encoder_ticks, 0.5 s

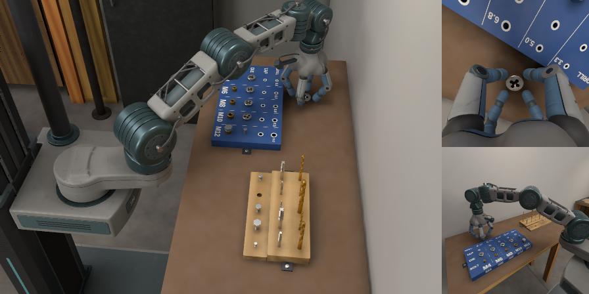R joints -9 -35 56 42 -1 82 -31, 602 391 26, 0 0 -100, 25 97 0, 49, tips 0 -34 158, 35 0 158, 0 34 157, -34 0 158. Torso joints 545. Base. Camera 510 -789 980, -9 70 -71, 99 12 -2
1951,1646,2685,2530,2037,2977,1698,49,0,-34,158,35,0,158,0,34,157,-34,0,158,545,0,0,2048

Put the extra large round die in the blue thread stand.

1957,1638,2694,2540,2039,2957,1697,49,0,-35,158,35,0,158,0,34,158,-34,0,158,545,0,0,2048
